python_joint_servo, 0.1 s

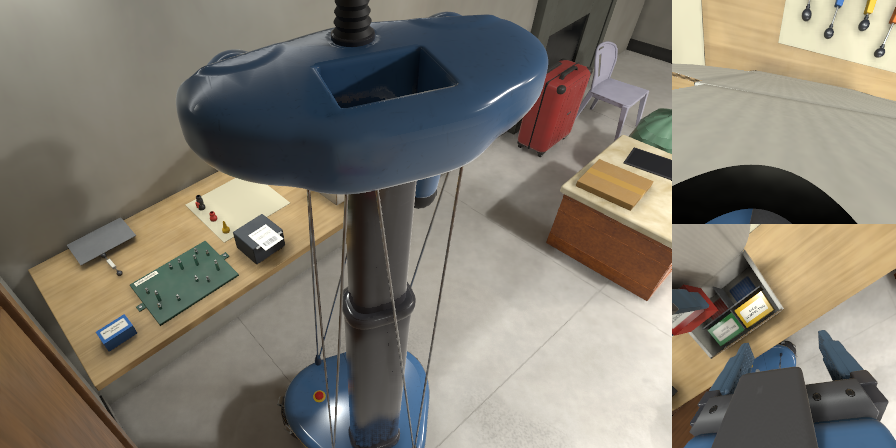R joints 9 5 120 2 -111 -9, 484 -273 1073, 26 0 -97, 1 -100 1, 94. L joints -36 34 67 -6 -97 59, 555 -94 1017, 12 5 -99, 41 -91 0, 85. Torso joints 830. Base. Camera -790 277 2049, 69 -19 -70, -30 -95 -4
right.servo_j([0.162, 0.093, 2.094, 0.040, -1.930, -0.150])
right.gripper.move(0.094)
left.servo_j([-0.620, 0.590, 1.176, -0.108, -1.698, 1.026])
left.gripper.move(0.085)
torso.move(0.830)
base.move(0.000, 0.000, 0.000)

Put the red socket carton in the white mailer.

left.servo_j([-0.614, 0.592, 1.152, -0.106, -1.675, 1.013])
left.gripper.move(0.083)
